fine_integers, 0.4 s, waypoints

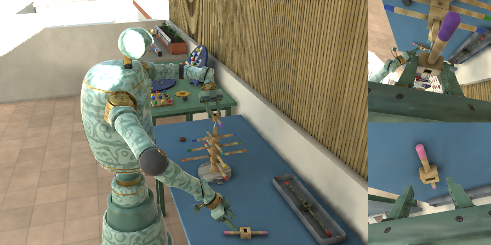R 500 -369 68, 63 0 -77, -2 100 -1, 60. L 437 88 333, 18 -61 -77, 96 28 0, 39. Base. Camera 376 -1483 1058, -5 90 -44, 100 4 -3
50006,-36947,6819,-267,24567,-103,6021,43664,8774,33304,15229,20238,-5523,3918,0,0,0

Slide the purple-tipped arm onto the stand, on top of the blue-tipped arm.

52174,-36853,4386,-267,24568,-106,6021,43678,8938,29923,15229,20237,-5524,2915,-2,2,1
